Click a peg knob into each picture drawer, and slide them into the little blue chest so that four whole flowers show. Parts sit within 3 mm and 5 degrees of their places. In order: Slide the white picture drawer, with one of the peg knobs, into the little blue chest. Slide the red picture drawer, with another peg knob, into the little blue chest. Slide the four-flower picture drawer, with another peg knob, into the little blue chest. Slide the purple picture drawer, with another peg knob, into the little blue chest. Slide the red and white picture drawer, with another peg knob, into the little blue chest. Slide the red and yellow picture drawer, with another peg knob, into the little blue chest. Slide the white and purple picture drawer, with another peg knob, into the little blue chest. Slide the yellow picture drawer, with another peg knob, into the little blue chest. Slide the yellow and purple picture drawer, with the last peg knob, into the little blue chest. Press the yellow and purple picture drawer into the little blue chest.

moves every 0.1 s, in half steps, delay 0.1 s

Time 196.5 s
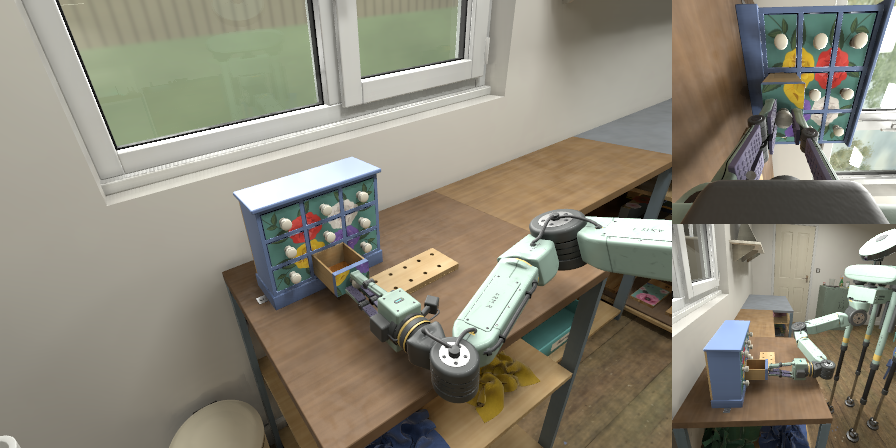C529 R501618396449499586503400501019e599606402

R500500500
R499500503
R491500516
R481500533
R470500550e504488507
R466502559e504486507
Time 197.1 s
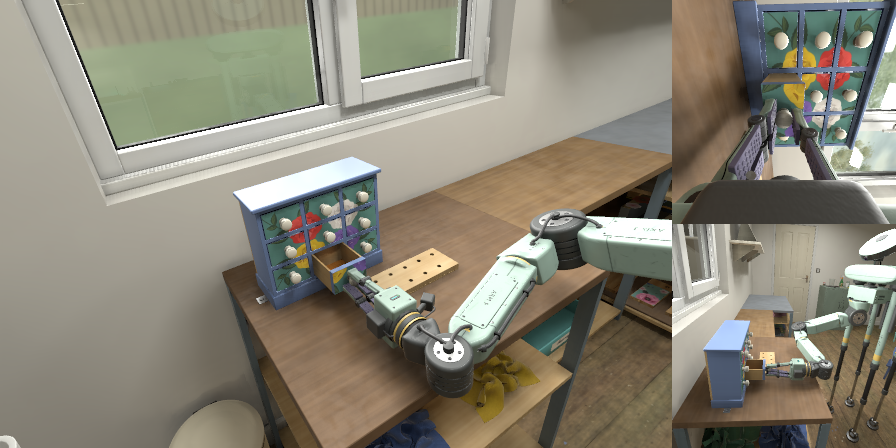C529 R499618399449499586503400501019e599606403

R465502562e503488505
R468502555
R474500545
R481500533
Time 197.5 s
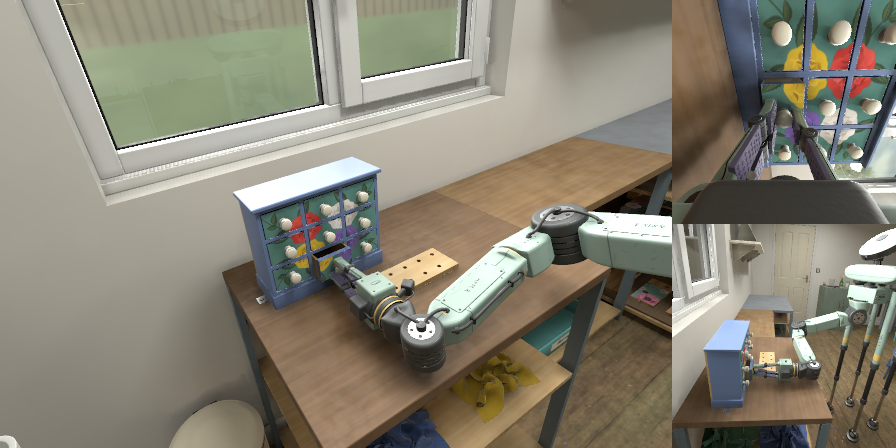C529 R492618411449499586503400500019e600604404

R489500522
R491500516
R496500509
hold
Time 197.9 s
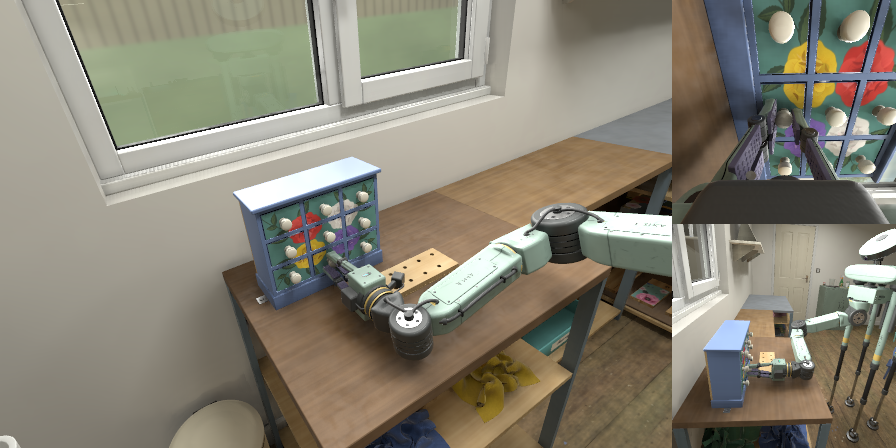C529 R488618416449499586503400500019e599604404

hold
R499500507500500500514
R499500507500500500511
hold
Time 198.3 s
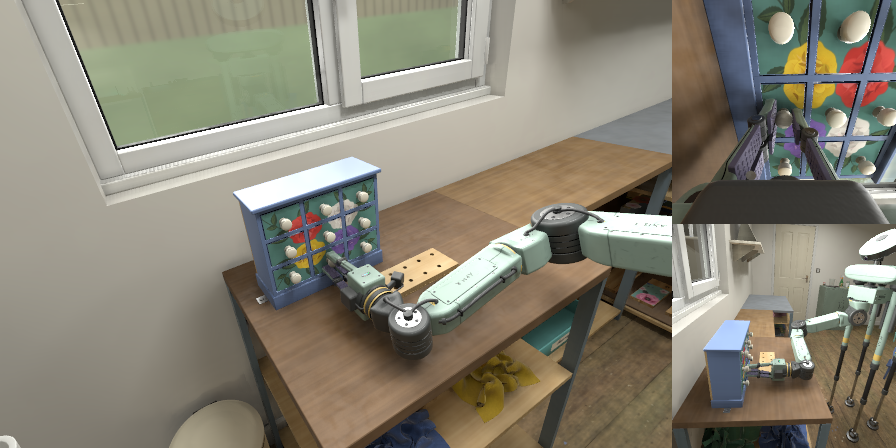C529 R488618416449499586502400501021e599604404

hold
hold
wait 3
R505502488500500500530
R514502475
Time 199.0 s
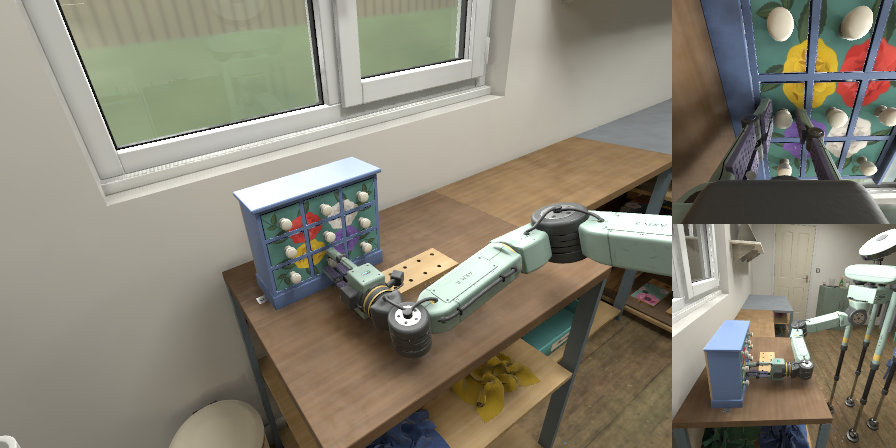C529 R488618417449499586503400501030e600604404

R524500460
R529496453497500499500e504500503
R533480444493500495500e502494504
R534460441486500491500e497486504
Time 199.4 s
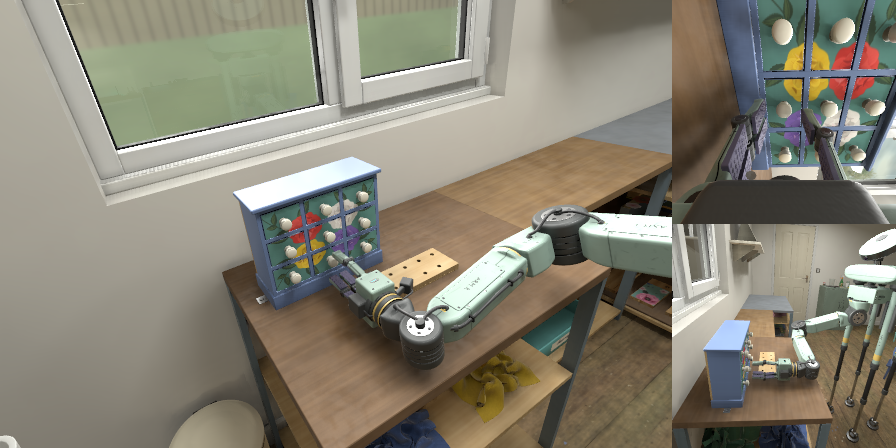C529 R493618410449500586502400501050e600605404

R536444440481500490500e495480503
R533438444477502487500
R530440450479502486500
R522448461483500489500
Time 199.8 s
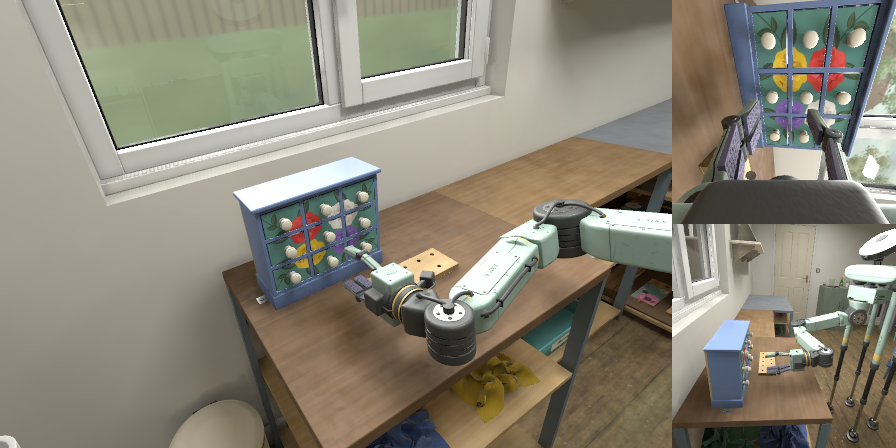C529 R501607396449517585494401516060e599600404

R513468477490500494500
R505488493
hold
hold
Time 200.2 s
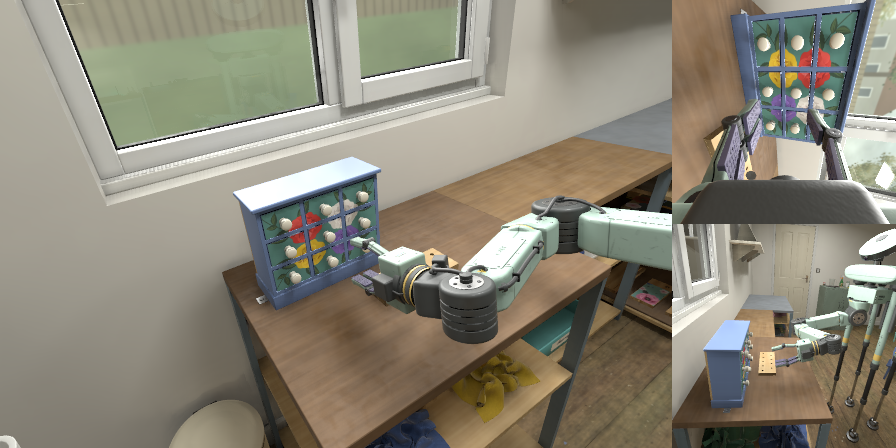C529 R503602392450524583490403522060e598599404

hold
hold
hold
hold
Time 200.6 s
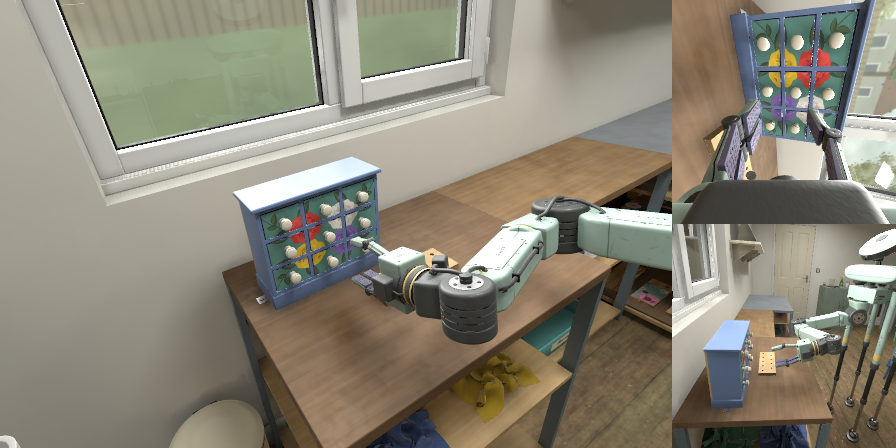C529 R503602392450524583490403522060e598599404

hold
hold
hold
hold
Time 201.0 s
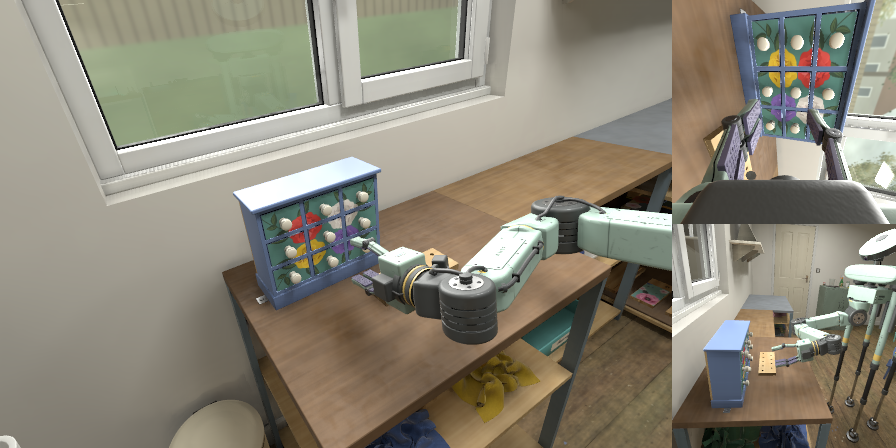C529 R503602392450524583490403522060e597599404

done
